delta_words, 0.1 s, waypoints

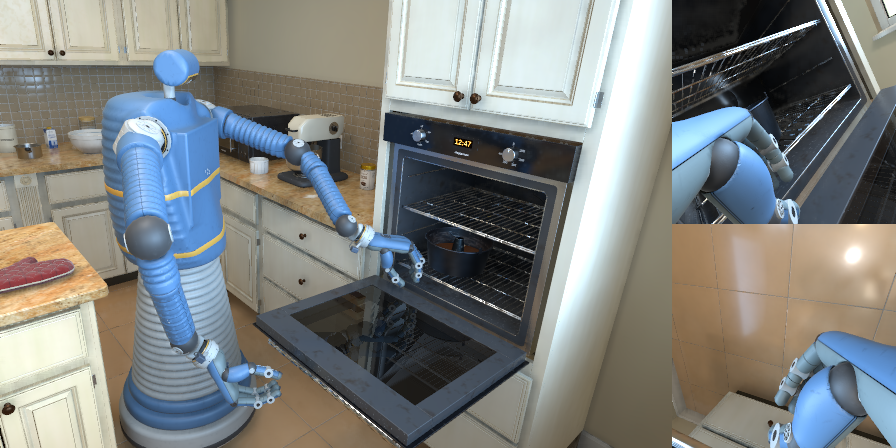R -155 1011 1220, 97 9 21, -6 99 -15, 30, tips 27 47 198, 37 103 199, 8 103 199, -22 103 194. L 306 818 1604, 40 92 -2, -91 40 -8, 30, tips 27 -46 198, 37 -103 200, 7 -102 199, -22 -101 193. Camera 1625, 1 35 93, 100 -4 0

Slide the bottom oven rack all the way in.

R right 14 away 13 tipaway 0 close 9t500504500i500497500m500495500r500495500 L left 23 up 22 near 9 tipaway 0 open 1t500501501i501500500m500500500r497483504
